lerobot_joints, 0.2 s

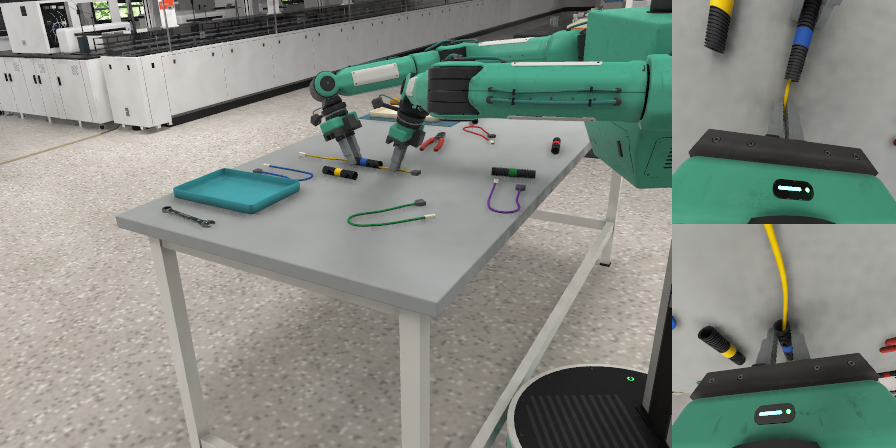R joints 83 43 -87 64 107 -100 56, 657 -351 16, -35 24 -90, -56 -83 0, 20. L joints 91 -16 -100 71 -104 70 63, 552 -281 15, 29 -17 -94, -48 -88 1, 4. Torso joints 594. Base. Camera 594 1148 466, 8 -92 -39, -100 -6 -6
{"right_j1.pos": 82.6, "right_j2.pos": 43.2, "right_j3.pos": -87.0, "right_j4.pos": 63.7, "right_j5.pos": 106.6, "right_j6.pos": -100.2, "right_j7.pos": 55.7, "right_grip.pos": 19, "left_j1.pos": 90.7, "left_j2.pos": -16.1, "left_j3.pos": -100.4, "left_j4.pos": 71.4, "left_j5.pos": -103.5, "left_j6.pos": 69.7, "left_j7.pos": 63.0, "left_grip.pos": 4, "t1.pos": 594.5, "forward.pos": 0.0, "left.pos": 0.0, "turn_left.pos": 0.0}

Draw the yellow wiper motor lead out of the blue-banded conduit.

{"right_j1.pos": 82.7, "right_j2.pos": 43.2, "right_j3.pos": -87.0, "right_j4.pos": 63.8, "right_j5.pos": 106.6, "right_j6.pos": -100.2, "right_j7.pos": 55.8, "right_grip.pos": 0, "left_j1.pos": 91.3, "left_j2.pos": -11.7, "left_j3.pos": -99.6, "left_j4.pos": 78.4, "left_j5.pos": -103.0, "left_j6.pos": 67.7, "left_j7.pos": 56.1, "left_grip.pos": 0, "t1.pos": 594.4, "forward.pos": 0.1, "left.pos": 0.1, "turn_left.pos": 0.0}
